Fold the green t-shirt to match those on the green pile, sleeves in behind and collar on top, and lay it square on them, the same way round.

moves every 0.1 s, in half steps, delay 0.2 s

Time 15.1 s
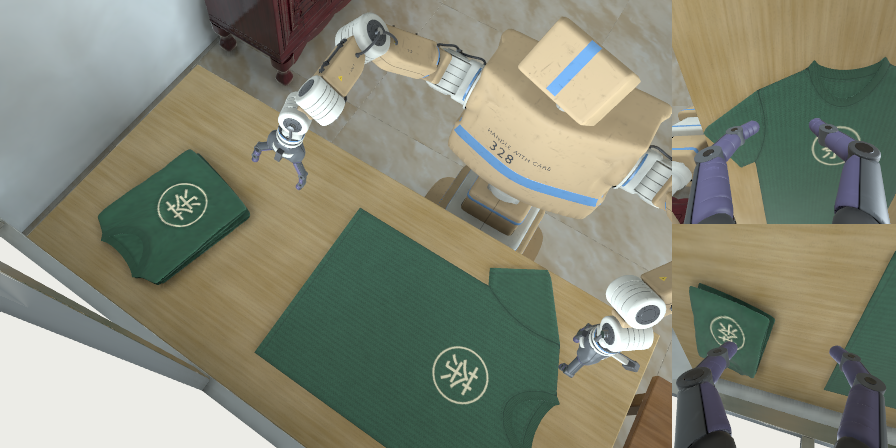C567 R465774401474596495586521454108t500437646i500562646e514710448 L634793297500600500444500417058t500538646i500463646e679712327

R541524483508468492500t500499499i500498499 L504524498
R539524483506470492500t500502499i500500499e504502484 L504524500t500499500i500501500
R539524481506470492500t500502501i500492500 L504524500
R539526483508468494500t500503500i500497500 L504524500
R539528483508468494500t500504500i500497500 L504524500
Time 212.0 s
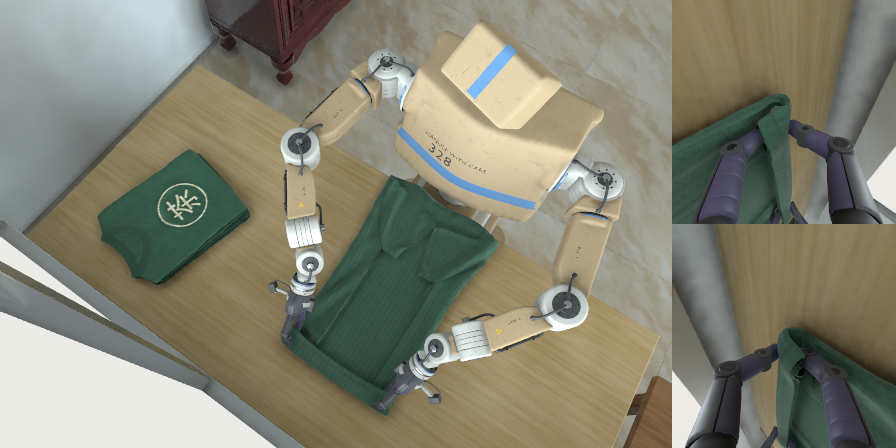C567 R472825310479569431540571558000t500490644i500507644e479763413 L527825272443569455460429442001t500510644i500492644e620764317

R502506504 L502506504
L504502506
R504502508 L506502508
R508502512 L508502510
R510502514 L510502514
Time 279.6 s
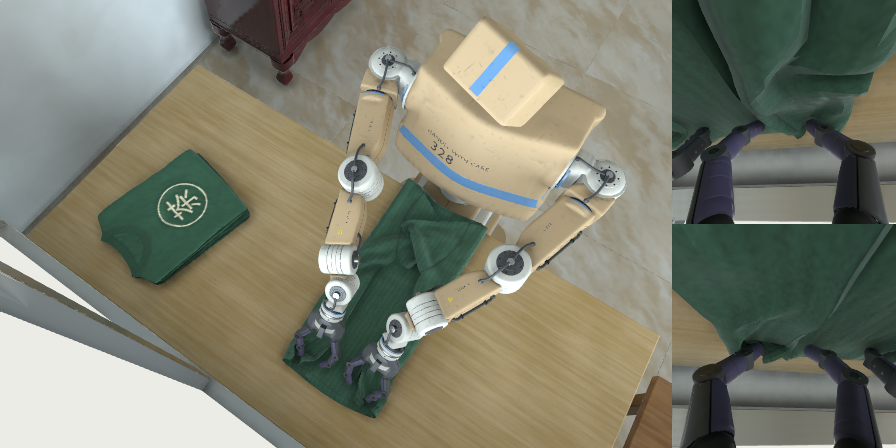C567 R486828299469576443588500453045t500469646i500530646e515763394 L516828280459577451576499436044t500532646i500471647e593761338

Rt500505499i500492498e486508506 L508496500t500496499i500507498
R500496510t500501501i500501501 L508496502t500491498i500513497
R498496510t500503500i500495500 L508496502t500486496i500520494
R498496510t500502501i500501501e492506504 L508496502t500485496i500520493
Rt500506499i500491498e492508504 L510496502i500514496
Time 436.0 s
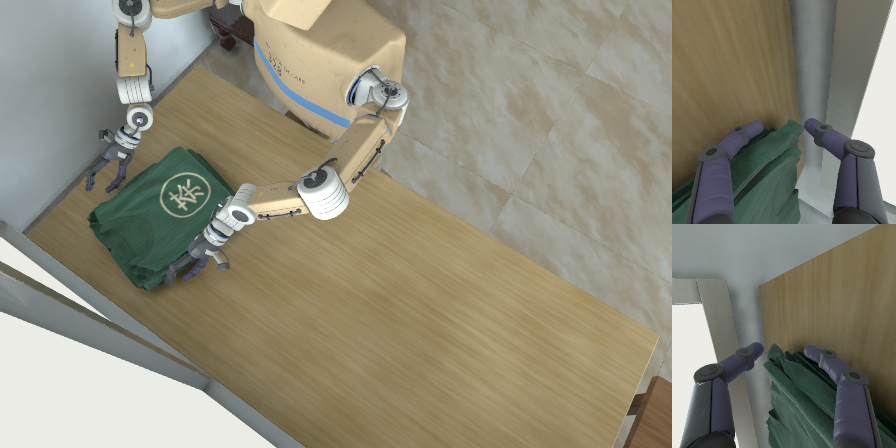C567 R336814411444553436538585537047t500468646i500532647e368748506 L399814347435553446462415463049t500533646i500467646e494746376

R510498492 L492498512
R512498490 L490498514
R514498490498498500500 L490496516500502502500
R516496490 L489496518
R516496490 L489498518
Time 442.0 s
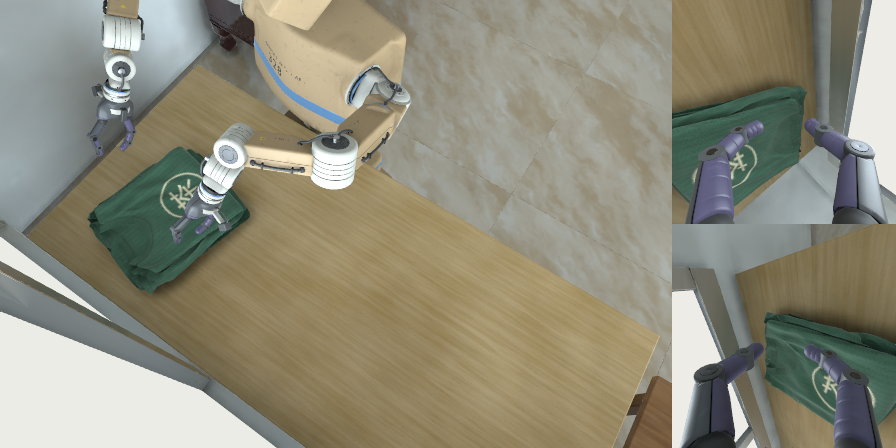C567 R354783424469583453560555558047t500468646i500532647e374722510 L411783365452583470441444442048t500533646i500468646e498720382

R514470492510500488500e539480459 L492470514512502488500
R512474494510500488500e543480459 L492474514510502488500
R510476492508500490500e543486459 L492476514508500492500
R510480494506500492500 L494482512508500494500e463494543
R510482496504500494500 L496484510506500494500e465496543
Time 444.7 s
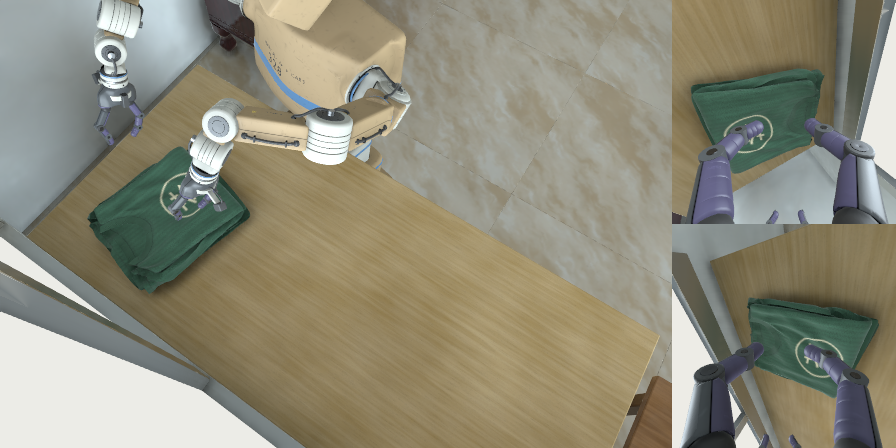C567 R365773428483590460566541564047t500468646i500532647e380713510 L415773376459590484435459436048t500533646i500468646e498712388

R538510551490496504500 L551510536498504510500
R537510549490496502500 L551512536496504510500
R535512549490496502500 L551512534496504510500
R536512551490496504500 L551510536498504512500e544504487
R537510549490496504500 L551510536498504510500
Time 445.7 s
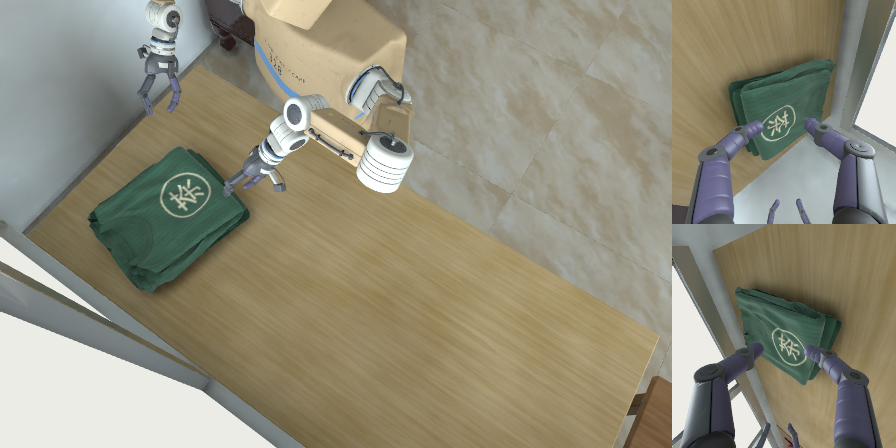C567 R384779453480578440558558557047t500468646i500532647e369718539 L440779394440578482442442443048t500533646i500468646e524716376

R520504515500496502500e575398528 L518502511
R500494514498502500500e575410530 L512500506500500502500
R494492512e537462519
Re508494506
R498498502500500500500
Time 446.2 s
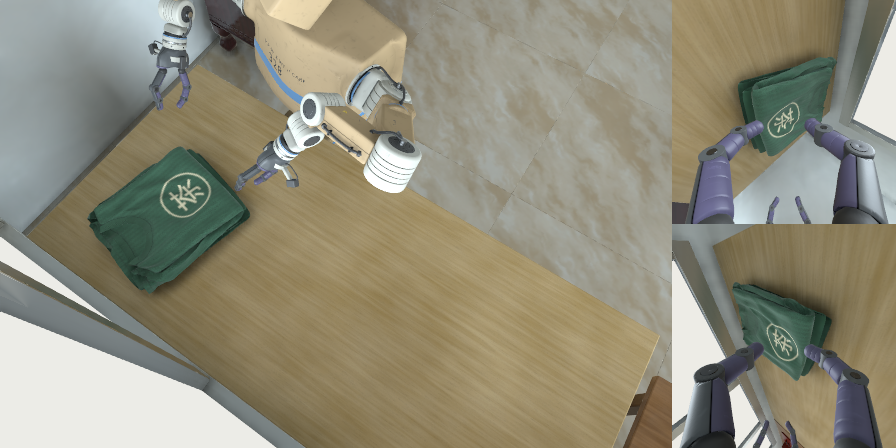C567 R388781458479575437556562555047t500468646i500532647e381702545 L446780398436575481444438445048t500533646i500468646e528715376

hold
hold
hold
R502498500
L500496502
hold
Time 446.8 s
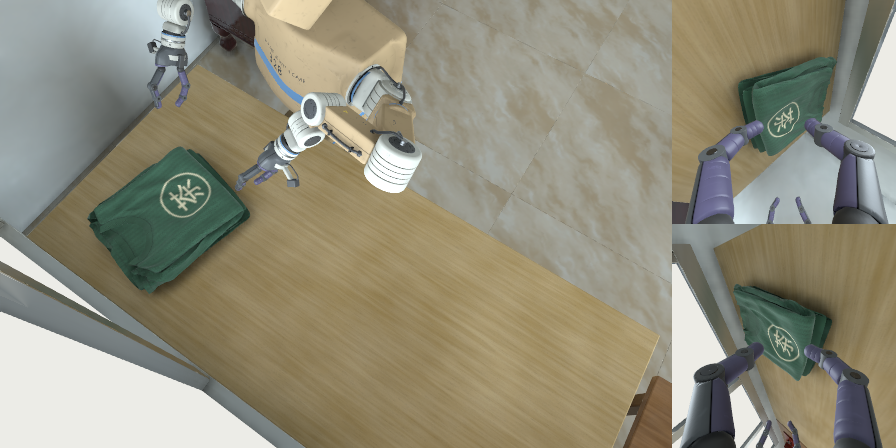C567 R387781458479575437556562555047t500468646i500532647e383701547 L446781398437575481444438445048t500533646i500468646e528715376

L500496502
hold
hold
hold
hold
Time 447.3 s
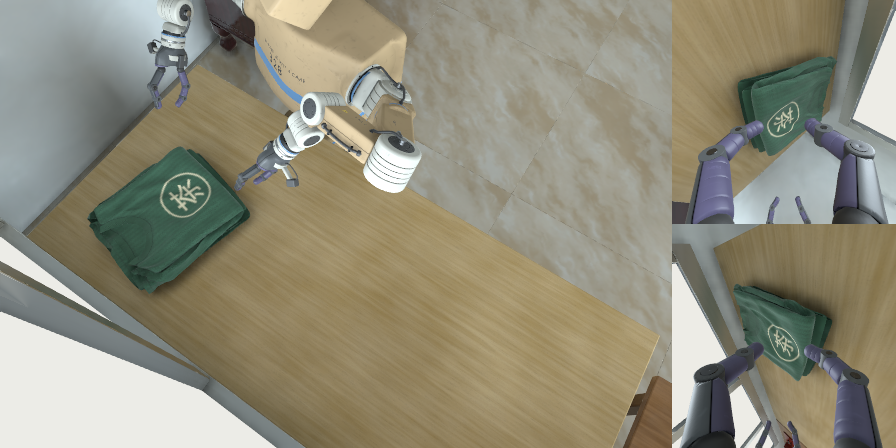C567 R387781458479575437557562555047t500468646i500532647e383701546 L445780398437575481444438445048t500533646i500468646e527715376

hold
hold
hold
hold
hold
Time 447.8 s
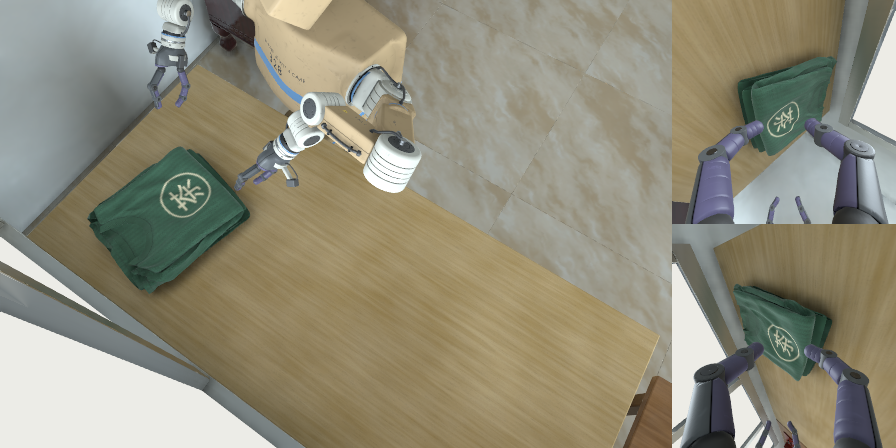C567 R387781458479575437556562555047t500468646i500532647e383701546 L445780398437575481444438445048t500533646i500468646e527715376

done
